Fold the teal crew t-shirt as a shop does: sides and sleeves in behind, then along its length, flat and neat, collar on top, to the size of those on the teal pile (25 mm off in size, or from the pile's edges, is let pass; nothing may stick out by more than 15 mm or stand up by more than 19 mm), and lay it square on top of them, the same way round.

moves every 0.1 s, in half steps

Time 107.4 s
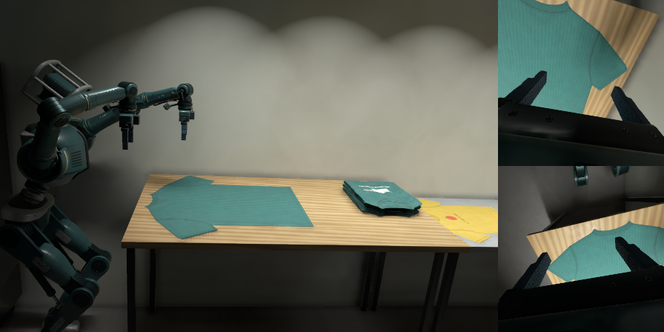C516 R387602652500600500490500599110e343562593 L431606729499600499490500599110e363578744

hold
R500496500 L500496500
R500488500e500488500 L500488500e500488500
R500476500e500474500 L500476500e499472503
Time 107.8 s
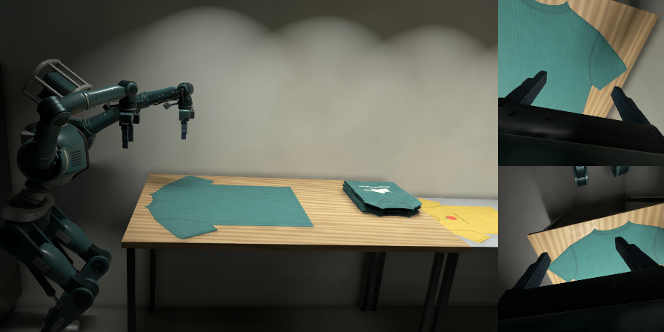C516 R387600652500600500490500599110e343562593 L431604729499600500490500599110e363577744

R500464500e500462500 L500462500e499460503
R500454500e500458500 L500454500e502462493
R500448500e499456503 L500448500e506470483
R500452500e499458503 L500452500e506470487
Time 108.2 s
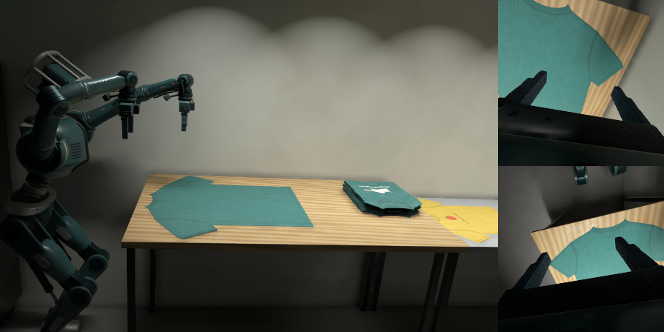C516 R387590652500600500490500599110e342553593 L430594729499600499490500599110e363570743

R500456500e500458500 L500458500e502464495
R500458500e500460500 L500460500e501462497
R500462500e500460500 L502460499e500460500
R500460500e500458500 L502460499e501458502
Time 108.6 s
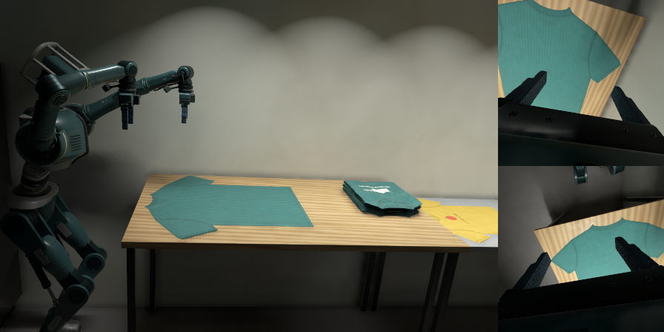C516 R387582652500600500490500599110e342544593 L431585729499600499490500599110e363562742

R500460500e500458500 L500460500e499456503
R500458500e500460500 L500458500e501460497
R500458500e500458500 L500458500e499460498
R500460500e500458500 L500460500e501458502
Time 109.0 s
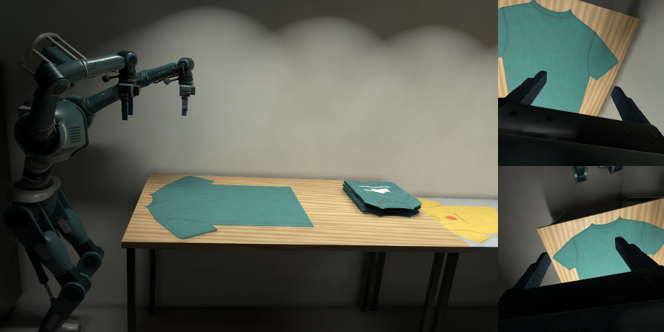C516 R387573652500600500490500599110e342535593 L431577729499600500490500599110e363553742

R500460500e500458500 L500458500e500458500
R500460500e500458500 L500460500e499456503
R500458500e500458500 L500458500e500458500
R500458500e502460499 L500458500e500458500
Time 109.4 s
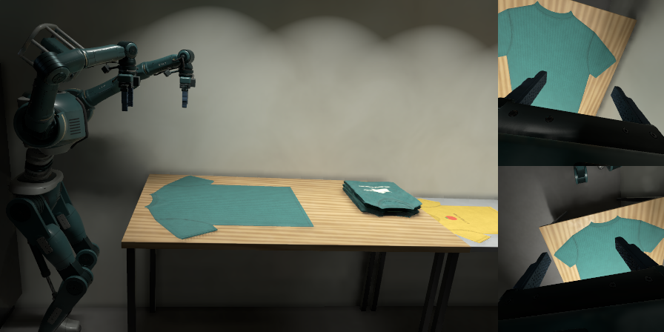C516 R387564652500600500490500599110e342526593 L430568729499600499490500599110e363544742

R500464500e501460497 L500466500e495450510
R500478500e500466496 L500478500e493450520
R500490500 L500488500e497472514
L500496500e499494503
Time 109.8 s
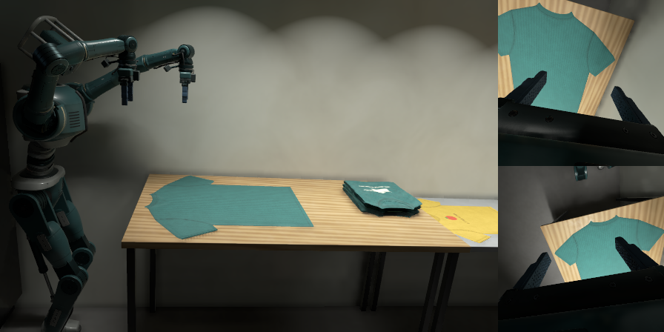C516 R387560652500600500490500599110e343520593 L430564729499600500490500599110e362535745

Le499502498
R500498500
hold
hold
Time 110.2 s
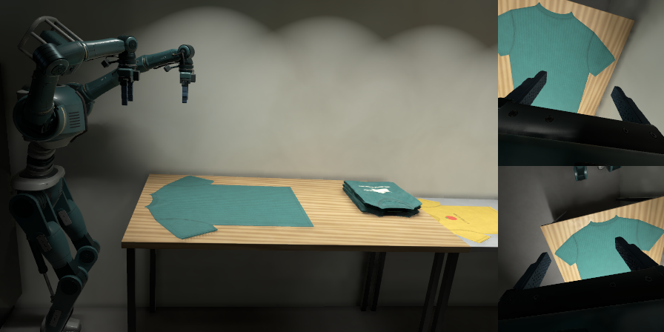C516 R387560652500600500490500599110e342520593 L430564729499600500490500599110e362535744

B500499500
B500497500
B501494500
B501492500
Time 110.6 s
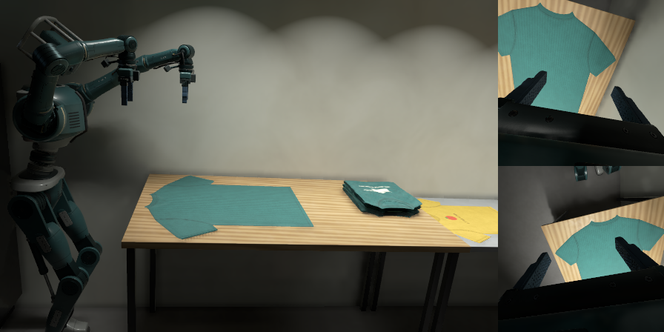C516 R387560650500600500490500599110e343520592 L431564728499600499490501599110e363535743

B502490500
B502487500
B502485500
B502483500
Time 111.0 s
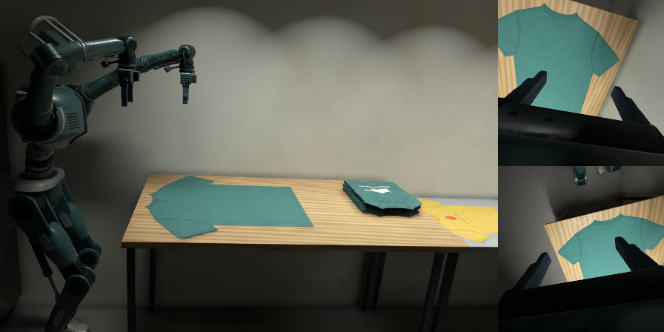C516 R389560645500600500490500599110e344520587 L432564722499600499490500599110e364535738

B502481500
B503478500
B503476500
B504474500
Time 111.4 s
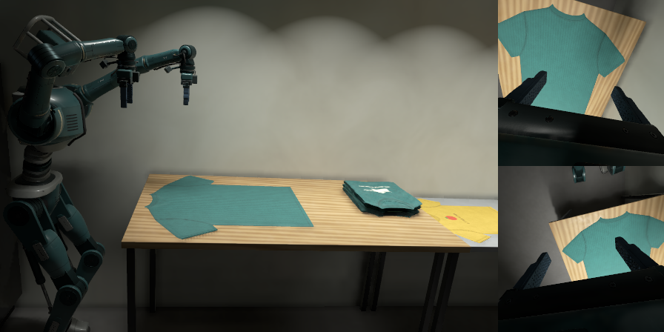C516 R391560636500600500490500599110e346520578 L434564713499600499490500599110e366535729

B504473500
B504471500
B504469500
B504467500
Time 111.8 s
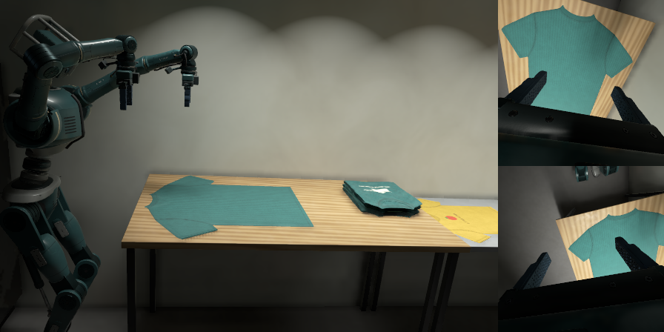C516 R394560623500600500490500599110e349520566 L437564701499600499490500599110e369535717

B504466499
B505465499
B505464500
B505462500
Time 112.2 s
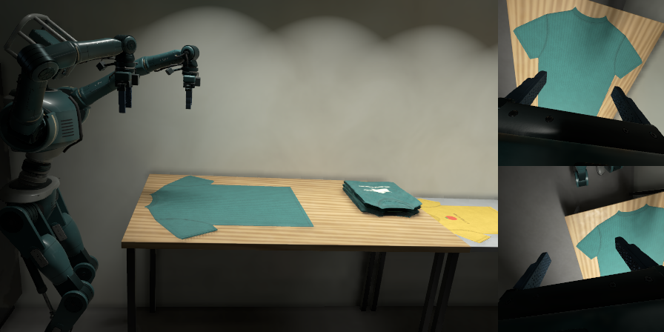C516 R398560608500600500490500599110e352520551 L441564686499600499490500599110e373535703

B505461500
B505461500
B506460500
B506459500
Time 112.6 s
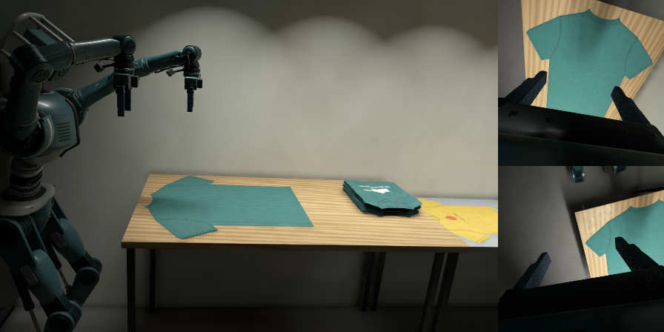C516 R402560592500600500490500599110e356520535 L445564669499600499490500599110e376535686

B506459500
B505459500
B505458500
B505458500
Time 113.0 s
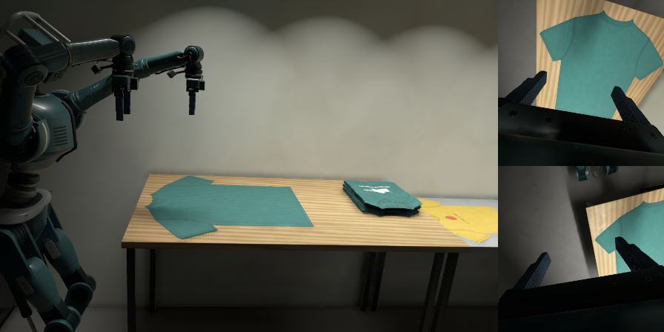C516 R406560574500600500490500599110e360520518 L449564652499600499490501599110e381535669

B506458500
B506459500
B505460500
B505460499
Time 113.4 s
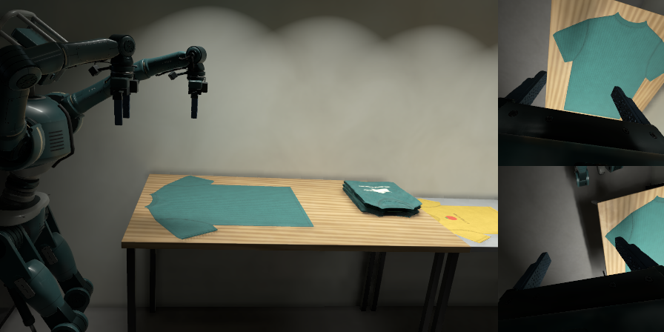C516 R410560557500600500490500599110e364520500 L453564635499600499490500599110e385535652

B505461499
B505461500
B505462500
B505464500
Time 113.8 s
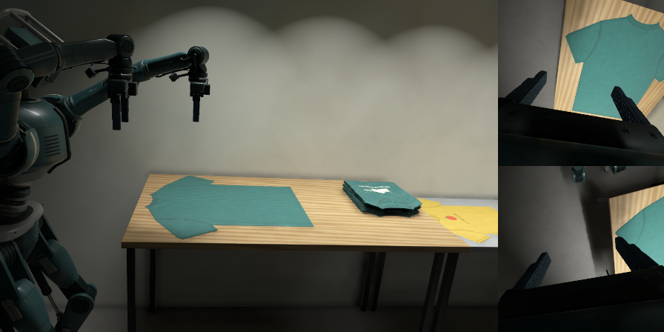C516 R414560541500600500490500600110e368520484 L457564618499600500490500599110e389535636

B505465500
B505466500
B504468500
B504470500
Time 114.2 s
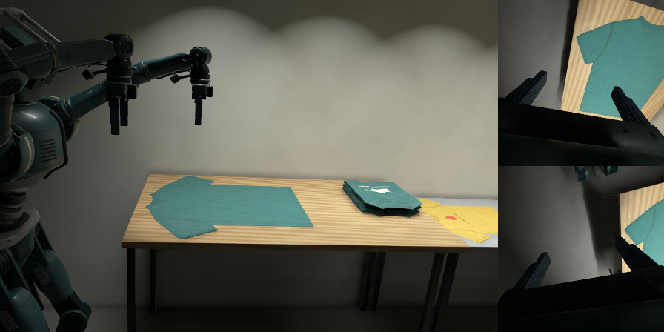C516 R417560527500600500490500599110e372520470 L460564604499600500490500599110e392535621

B504471500
B504473500
B503475500
B503476500
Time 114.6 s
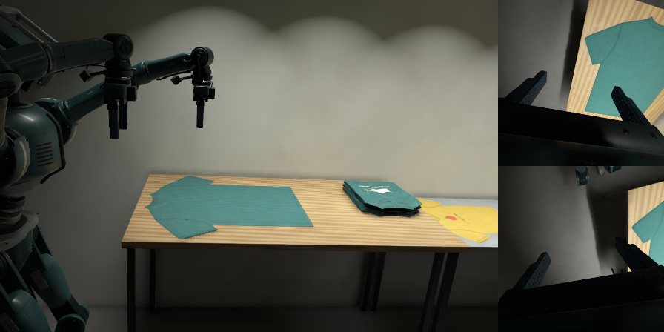C516 R420560516500600500490500599110e374520459 L463564593499600500490500599110e395535610

B503478500
B503481500
B502484500
B502485500
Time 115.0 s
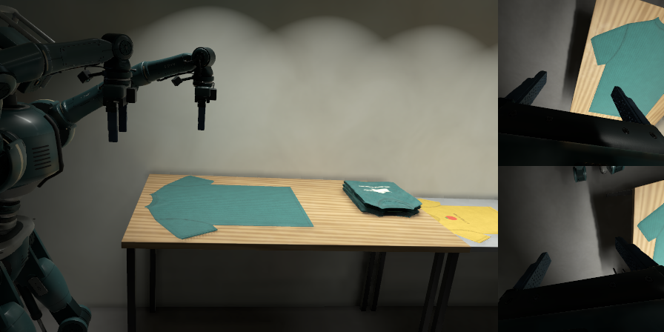C516 R421560509500600500490500599110e376520450 L465564586499600500490500599110e397535602

B502487500
B501490500
B501493500
B501495500
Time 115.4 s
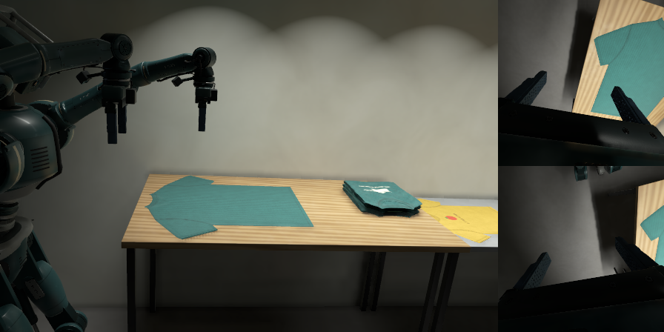C516 R422560505500600500490500599110e377520446 L466564582499600500490500599110e398535597

hold
B500499500
B501498502
B502496504
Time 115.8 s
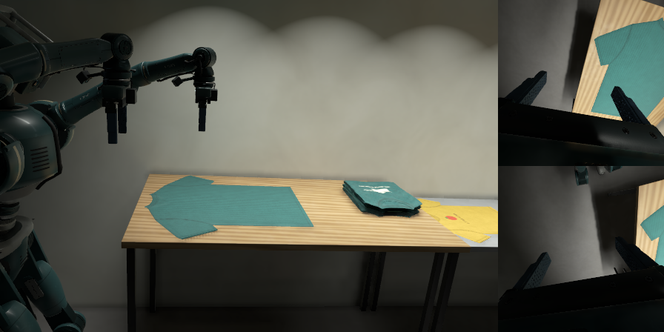C516 R423560504500600500490500599110e378520445 L466564582499600499490500599110e398535597

B504494507
B506492510
B507490512
B508488514
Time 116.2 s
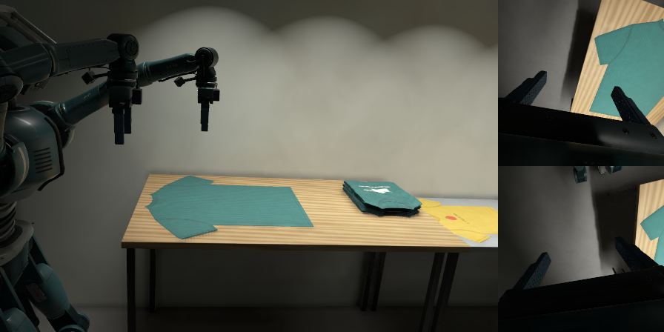C516 R427560504500600500487500599110e383520444 L468564582499600499487500599110e399535596

B510486517
B511484520
B512483522
B514481524
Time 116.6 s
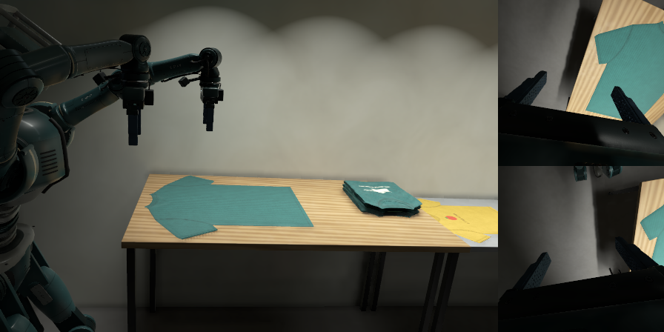C516 R435560504500600500481500598110e394520441 L471564585499600499481500598110e401535594

B515479526
B516477528
B517476530
B519474532
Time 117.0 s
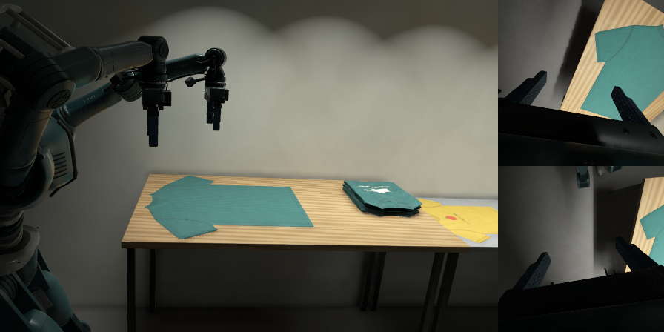C516 R445560504500600500472500596110e409520439 L475564588499600499472500596110e405535591

B520473534
B521472536
B522470537
B523468539
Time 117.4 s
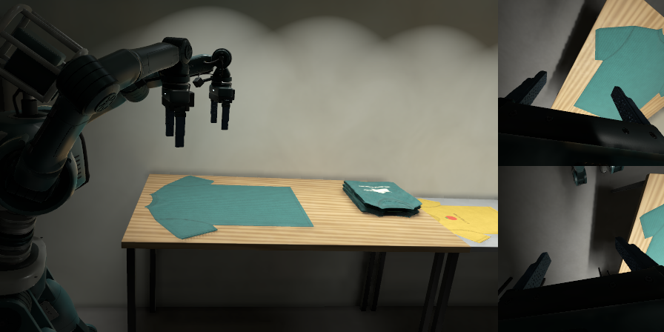C516 R459560506500600500462500593110e430520437 L479564593499600499462501593110e409535589

B524467541
B525467543
B526466544
B527464545
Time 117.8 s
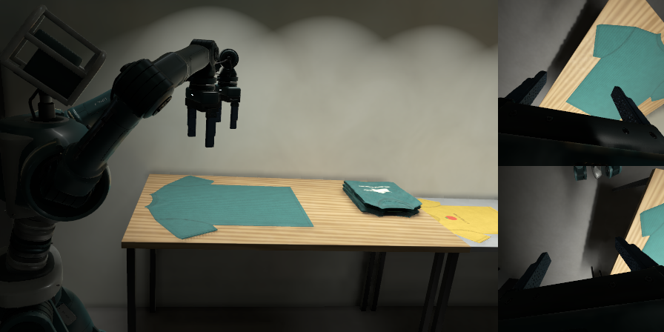C516 R475560511500600500451500587110e455520438 L484564599500600499451501587110e415535586

B527463546
B528463547
B529462548
B529461549
